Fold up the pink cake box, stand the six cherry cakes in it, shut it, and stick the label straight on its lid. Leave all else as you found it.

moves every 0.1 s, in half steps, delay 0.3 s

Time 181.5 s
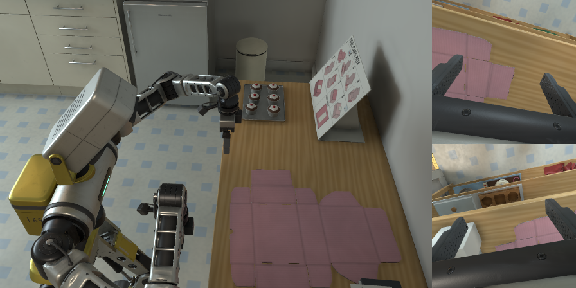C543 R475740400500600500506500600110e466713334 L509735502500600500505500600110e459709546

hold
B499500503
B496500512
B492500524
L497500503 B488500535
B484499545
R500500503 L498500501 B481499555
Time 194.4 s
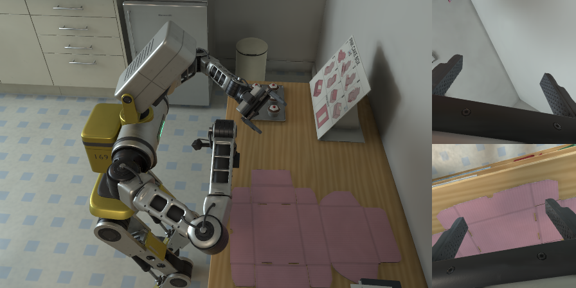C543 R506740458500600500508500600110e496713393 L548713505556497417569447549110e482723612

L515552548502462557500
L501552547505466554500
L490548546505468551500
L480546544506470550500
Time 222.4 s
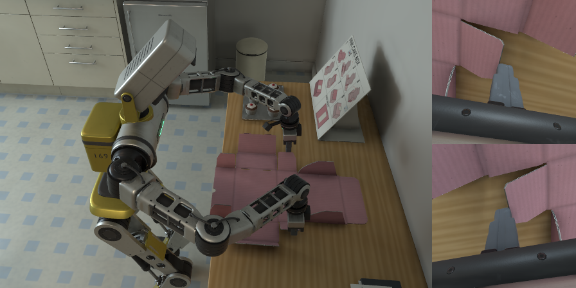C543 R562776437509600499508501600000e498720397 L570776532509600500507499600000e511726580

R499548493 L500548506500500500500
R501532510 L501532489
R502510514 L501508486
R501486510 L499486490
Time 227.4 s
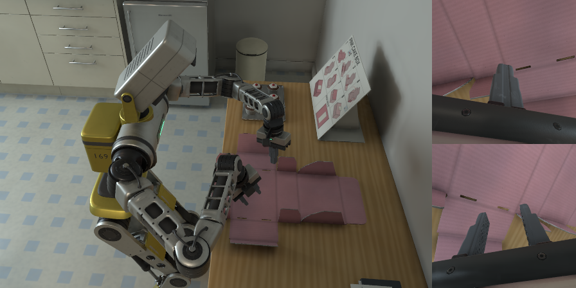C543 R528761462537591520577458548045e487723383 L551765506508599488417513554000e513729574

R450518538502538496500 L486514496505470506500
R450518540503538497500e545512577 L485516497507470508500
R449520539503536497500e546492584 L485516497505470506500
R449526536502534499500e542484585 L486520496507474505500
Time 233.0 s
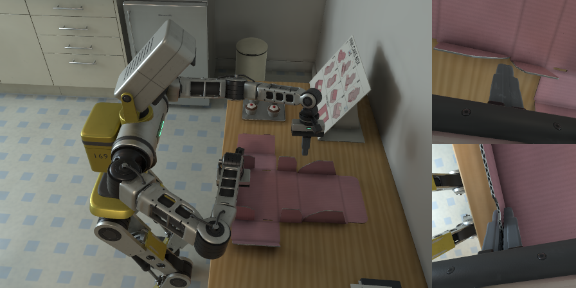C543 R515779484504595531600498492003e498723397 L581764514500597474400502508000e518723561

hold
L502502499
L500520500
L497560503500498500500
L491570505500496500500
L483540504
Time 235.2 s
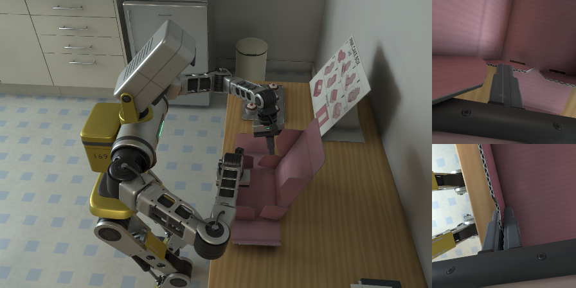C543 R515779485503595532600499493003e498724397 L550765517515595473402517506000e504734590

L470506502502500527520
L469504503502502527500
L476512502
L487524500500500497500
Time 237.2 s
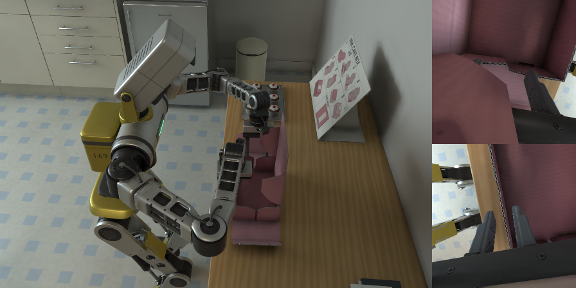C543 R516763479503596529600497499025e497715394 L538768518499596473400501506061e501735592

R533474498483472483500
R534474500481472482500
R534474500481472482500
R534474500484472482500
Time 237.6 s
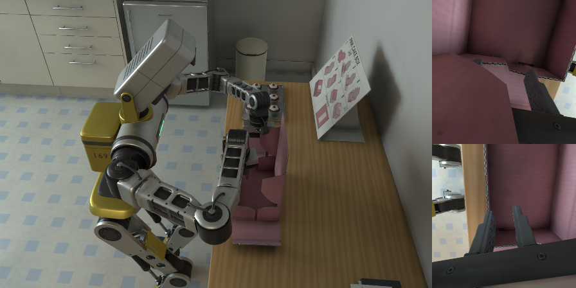C543 R522755478510598518597486520025e499708398 L538768518499596473400501506061e501735592

R534472500484472482500
R534472500481472482500
R534472500481472482500
R535472501484472482500
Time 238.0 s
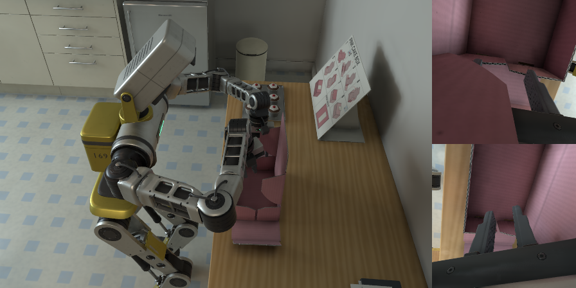C543 R529749478521597509587477543025e502702403 L538768518499596473400501506061e501735592

R535472501484472482500
R534474500481474482500
R534472500481474482500
R535470501484472482500
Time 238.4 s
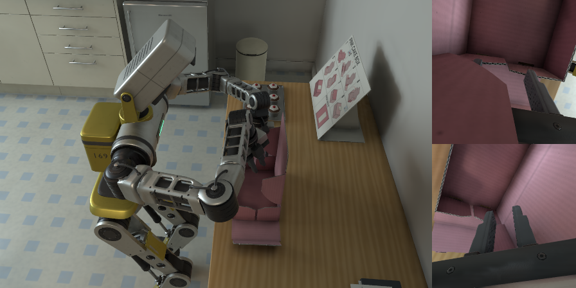C543 R536743478533594502572473564025e503697406 L538768518499596473400501506061e501735592

R538474501483472483500
R547482499483472486500
R562492499483470493500
R581506496484470500500
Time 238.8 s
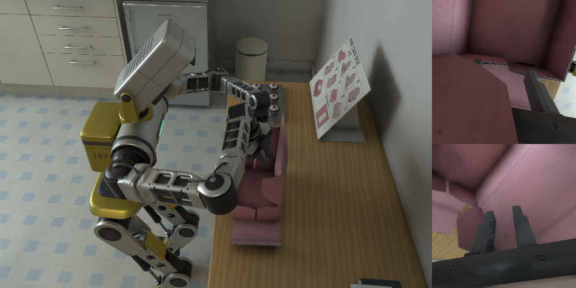C543 R544736478546589498553474581025e503693409 L538768518499596473400501506061e501735592

R588522498484470506500
R584534502482468510500 L497524503503500503500
R579546506484468512500
R575556507486470512500
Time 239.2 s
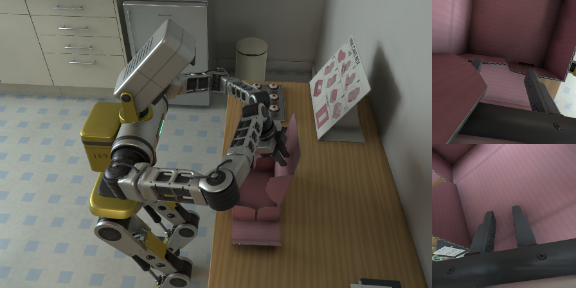C543 R558735477550587498533483593025e504692411 L538768518500596473400501506062e501735592

R569570504488474513500
R564582500491482513500
R552594500496488514500
R530604501500494516500
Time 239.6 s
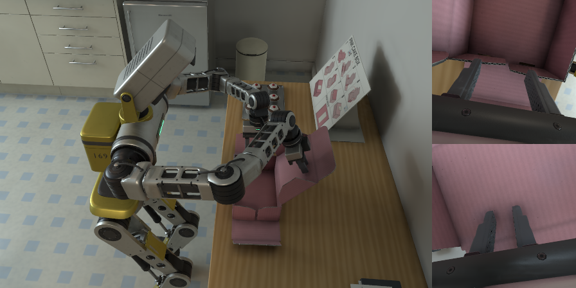C543 R577747478541591498509498600025e509700423 L538768518501596473400502506062e501735592

R513588502500500513500
R504546502
R501512502
R500504500500500500500
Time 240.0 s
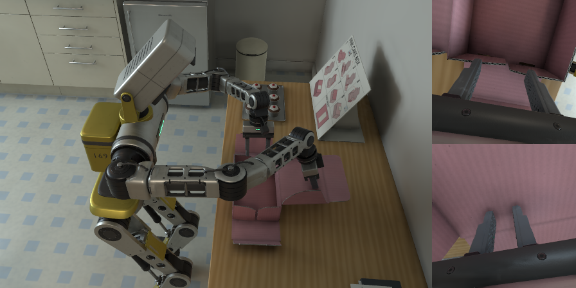C543 R584765478532595499504500600025e511709432 L538768518500596473400502506061e501735592

hold
R492486499499500498497
R473448502500500494500
R455426500500500494497
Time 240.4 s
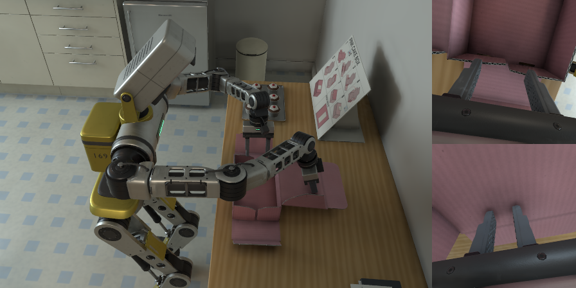C543 R584768478531595499504500600025e511711434 L538768518500596473400502506061e501735592

R442428494500500497500
R431446488500500503497
R418468478500500513500
R407484472501500520496
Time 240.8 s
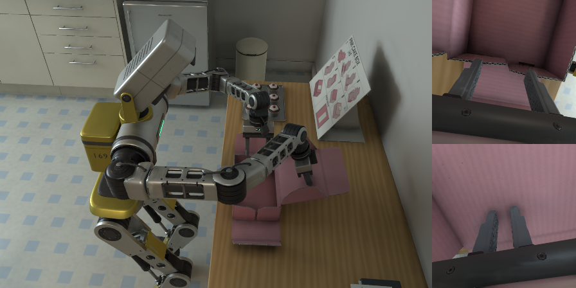C543 R577757478534594499504500600019e510706427 L538768518500596473400502506061e501735592

R403492467501500523500
R408498461501500523497
R417504450503500521500
R431510438504500520500
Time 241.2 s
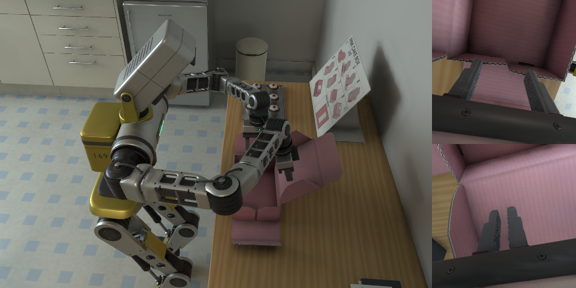C543 R558750473526597499504500600012e506700414 L538768518500596473400501506060e501735592

R443518425506500519500
R452524417506500516492
R458526412505500515500e442514426
R463526411505500512500
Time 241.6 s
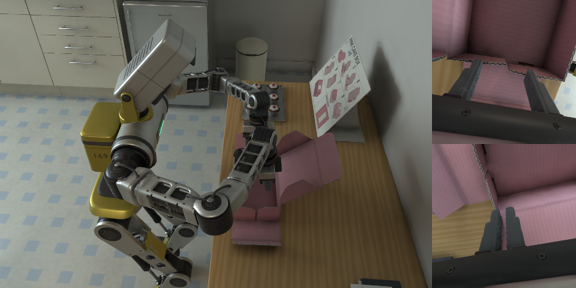C543 R540751461512599502504498600008e500701399 L538768518500596473400501506061e501735592

R467526410505500509500
R470526407504500507500
R473526407
R478534416
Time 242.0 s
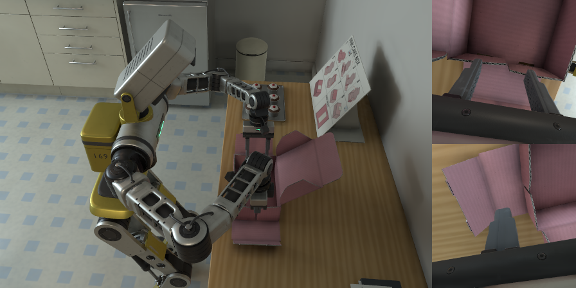C543 R531756441503600506504494600000e487704383 L538768518500596473400501506061e501735592

R485548431
R491566453
R496586477
R500578494
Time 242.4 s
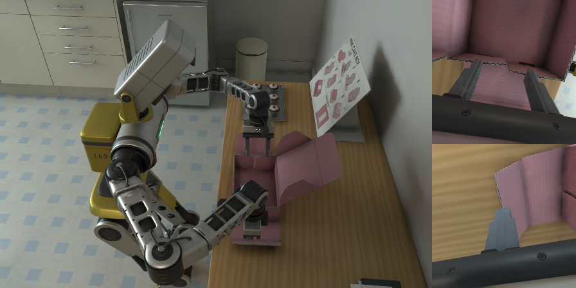C543 R525763422501600508504492600000e471709372 L538768518500596473400501506061e501735592

R503540500
hold
R501500502
hold
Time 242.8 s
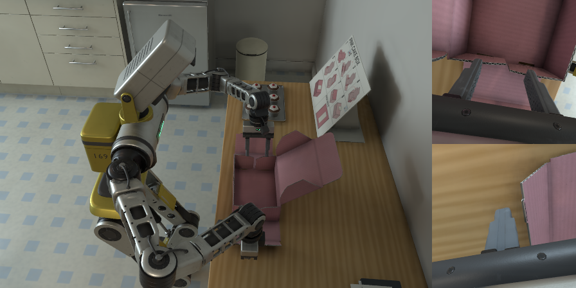C543 R524779417500600507504493600000e467714370 L538768518500596473400501506061e501735592

hold
R502524509513500500500e496500498
R503544519527500501500e488510495
R502534527534500500500
R502514536536500498500
R503500540536500498500
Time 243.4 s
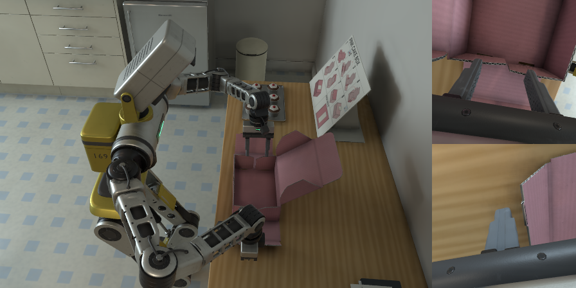C543 R524781418501599511504489599000e467715369 L538768518500596473400501506061e501735592

R503496540536500498500
R503492540537500497500
R503486537534500500500
R502478530521500503500
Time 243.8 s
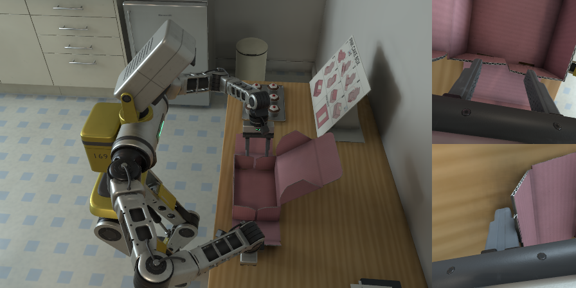C543 R524785425501593536504463593000e464718368 L538768518500596473400501506061e501735592

R501470523507500508500
R500462524500500513500
R497460527497500518532
R497462527496500520500
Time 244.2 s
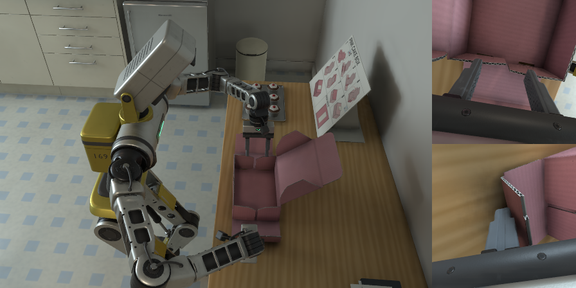C543 R525782433502582557504443582000e462720368 L538768518500596473400501506061e501735592

R497466524496498520540
R498474528499498517534
R499480535500500516540
R501490544502502514500e535494520
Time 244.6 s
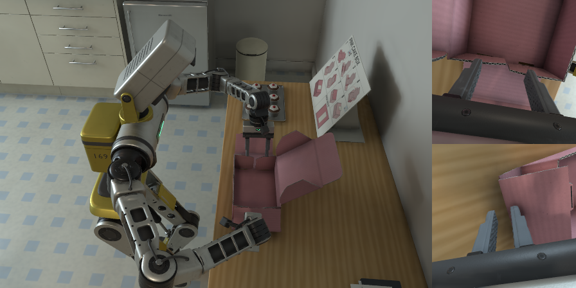C543 R524773437493583556511445583032e467718370 L538768518500596473400501506061e501735592

R502496554506502513486
R503496553505500512500
R499496548499500511480
R498496544488496510500
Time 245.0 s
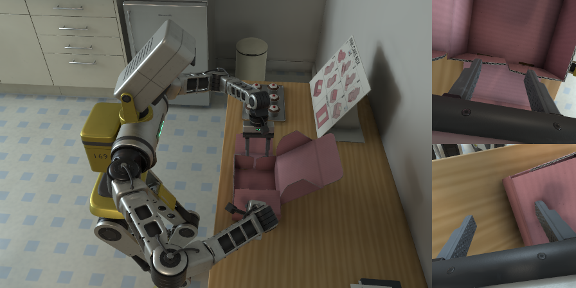C543 R524769445483581556517446583084e474717373 L538768518500596473400502506061e501735592

R497498539475490511494
R499500533469488511500
R498506525469490511504
R499518520469488511500
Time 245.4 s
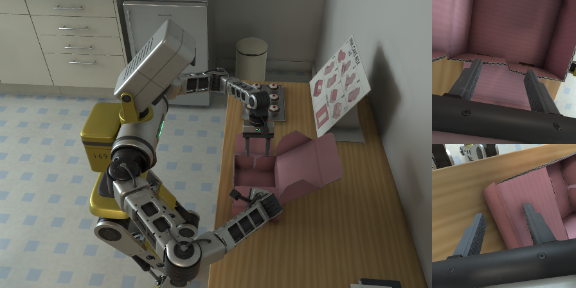C543 R524767455476580555521448583053e482717379 L538768518500596473400501506061e501735592

R500526513469486511494
R498534504469486511500
R497538497472488511484e535494549
R498536491474488509500e528498545 Le499512496
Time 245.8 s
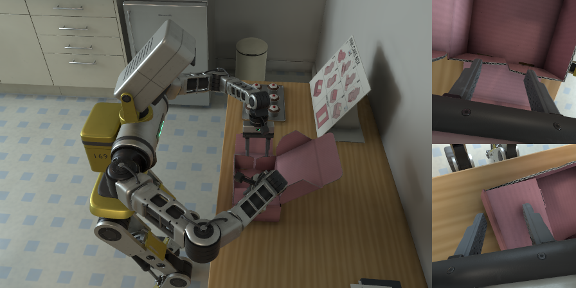C543 R523768461465587534516470594051e494713390 L538768518500596473400501506061e501735592

R498532489477488510490
R494522487485492510485
R487516488492496509485
R487514491
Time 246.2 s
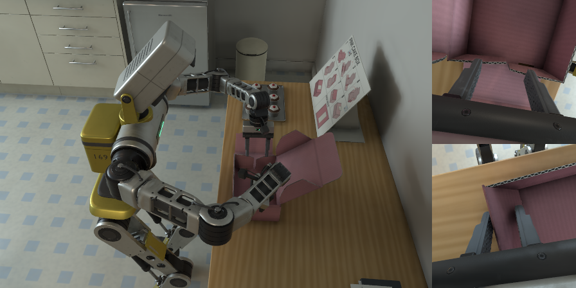C543 R523775461456589511508492599031e501713401 L538768518500596473400501506061e501735592

R492510494500498503492
R493510492500498503493
R493508492500500503493
R495508494498500504494
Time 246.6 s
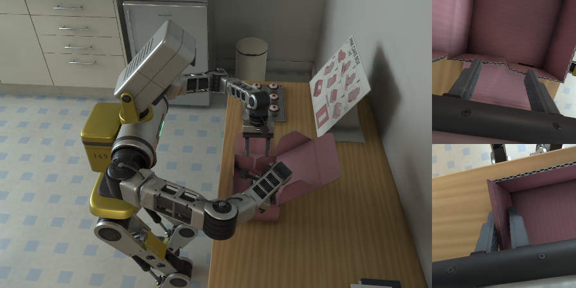C543 R522776459451587503505500600015e503713404 L537768518499596473400501506061e501736592

R493508495498498504494
R493508495497498503494
R495506497498498501495
hold
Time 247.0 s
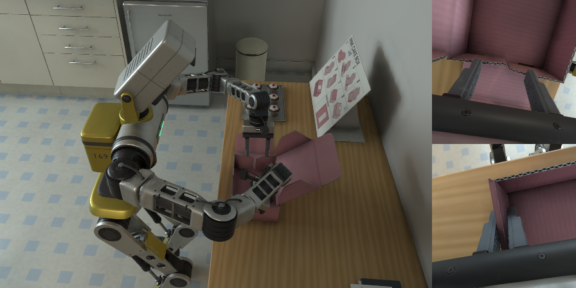C543 R521777459451587503505499600011e503713403 L537768518499596473400501506061e501736592

hold
hold
hold
hold
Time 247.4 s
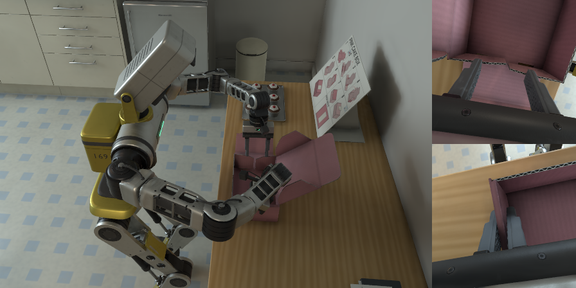C543 R521777459451587503505499600010e503713403 L537768518499596473400501506061e501736592

L494514500504496502500
L490502501504496502497
L489482509504504502500
L494464521503514500493e499474514
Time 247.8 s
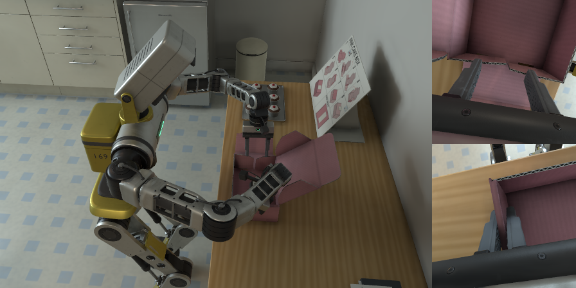C543 R521777459451587503505499600009e503713403 L537768518499596473400501506061e501736592

L498470531502524496500
L497490539503532495492
L494500542503536495500
L493502543503536495493
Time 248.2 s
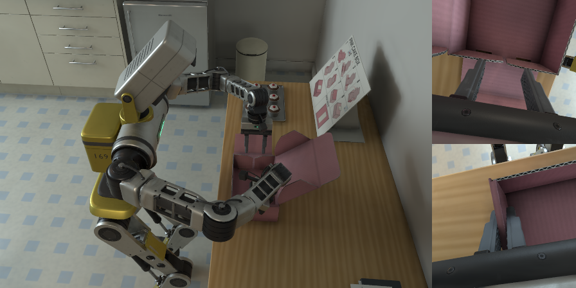C543 R521777458451587503505500600009e503713403 L536764520498597475400501510052e501733593

L493502543503534495500
L494502542503534495493
L494502542503536495500
L495502544503536495493
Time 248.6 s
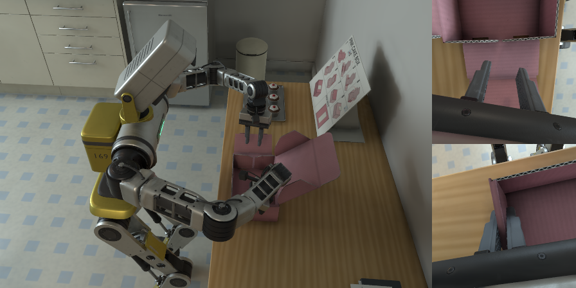C543 R521777458451587502505500600009e503713403 L534763529496597478406505535037e497730599

L495502544505534493500
L494502542505534493493
L494502542503536495500
L494502542503536495494
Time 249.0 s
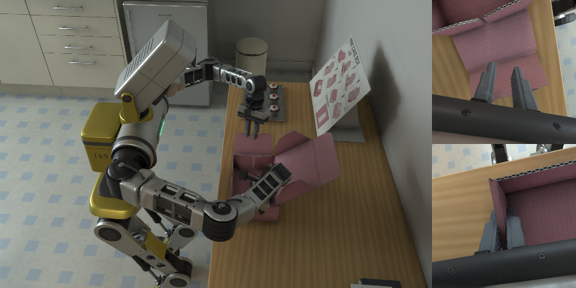C543 R521777458451587502505500600009e503713403 L533763539495598481419507559023e492729604

L495502544503534495500
L495502544503534495491
L496504541503534495500
L494508536503534495500
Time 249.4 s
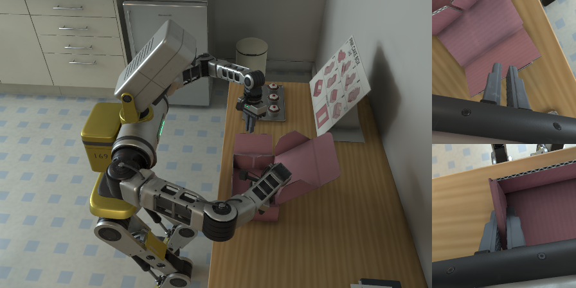C543 R521777458451587502505500600009e503713403 L532764548495599485439509578009e487727608

L497520527503536495500
L497532515505536493500
L501542507505534493500
L501546502503534495500
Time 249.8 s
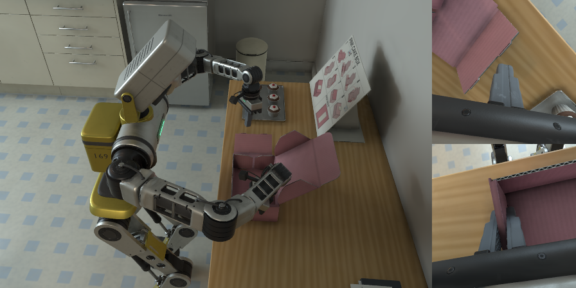C543 R521777458451587502505500600009e503713403 L531764557496599488461509592000e481725612

L500548500503536495500
L500546500503532495500
L501528502502520496500
hold
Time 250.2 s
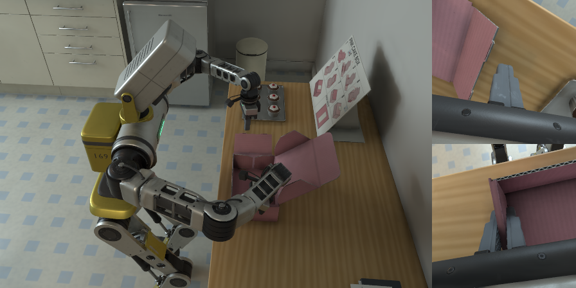C543 R521777458451587502505500600009e503713403 L530773559498600492488508599000e479726613

L500500500
hold
hold
hold
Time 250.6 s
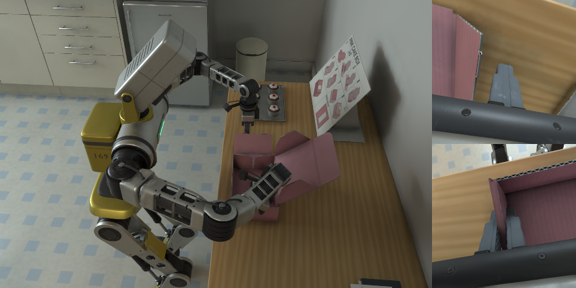C543 R521777458451587502505500600009e503713403 L531779560500600493504507600000e479728613

hold
L500498500
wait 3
L494524487487500500500
L491546474472500501500
L492536467464500502500
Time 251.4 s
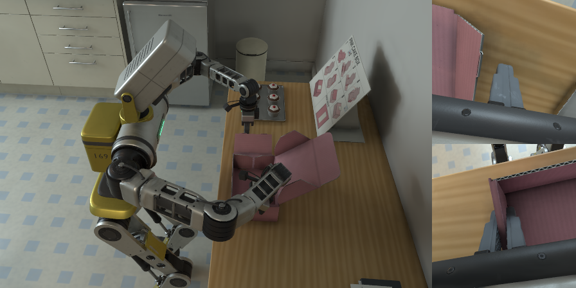C543 R521777458451587502505500600009e503713403 L530779559500600493504507600000e479728613

L497512466464500502500
L498500464464500502500
L499496462464500502500
L499490459462500501500
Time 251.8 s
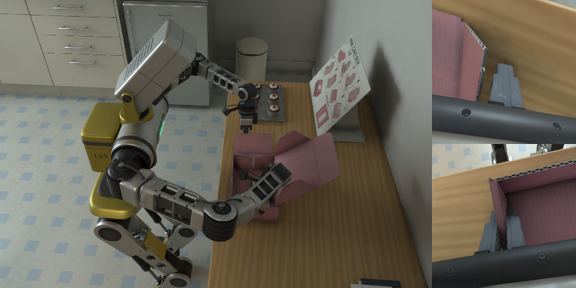C543 R521777458451587502505500600009e503713403 L529785555499597476504524597000e475729615

L499484462464500502500
L499476472480500504500
L497470479494500508500e515496495
L496462477500500513500
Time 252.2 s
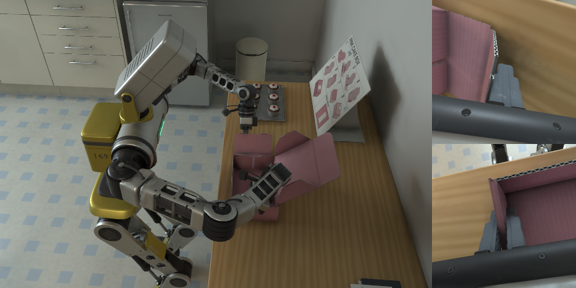C543 R521777458451587502505500600009e503713403 L528784546498587451504550587000e472729616

L493458474504500517532
L495460476506502519500
L496466477506502519540
L496474471503500516534
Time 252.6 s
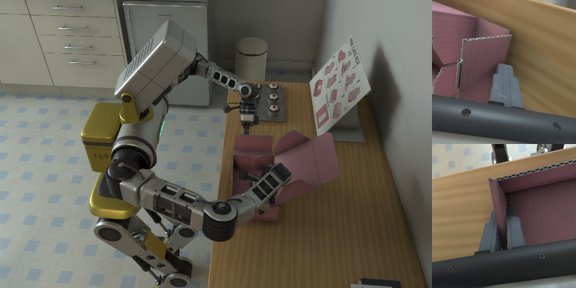C543 R521777458451587502505500600009e503713403 L528778541493582443500557582000e474729615

L496480464502500514537
L496488456499500514500
L495494449496498514486
L495496449495498512500
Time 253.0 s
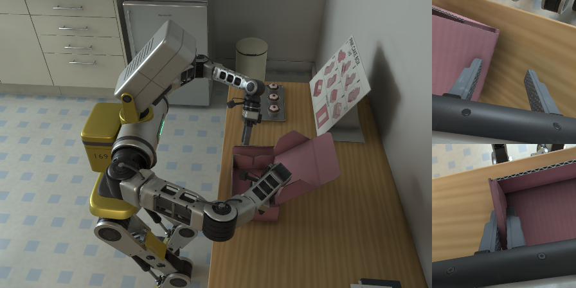C543 R521777458451587502505500600009e503713403 L527770536482582446493554584066e481731611

L495496451501500510477
L495494457513504509500
L493496461526508509494
L495500467531512508500
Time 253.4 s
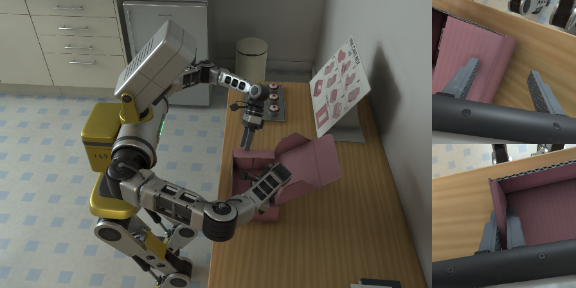C543 R521777458451587502505500600009e503713403 L526768526474578444487555583070e488734605

L496506474532512507503
L496516483532512507500
L495526488531512508497
L496534495531512508500e530494455
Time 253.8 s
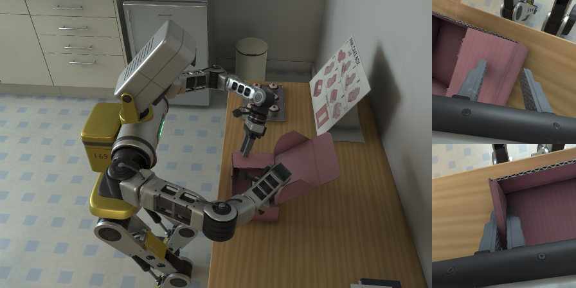C543 R521777458451587502504500600009e503713403 L525767517466584458489541591048e499734595

L497538503529514506484e527486461
L498534510528514508500e525480465
L498532510522512507490e520478472
L493520514515508508490e511484485
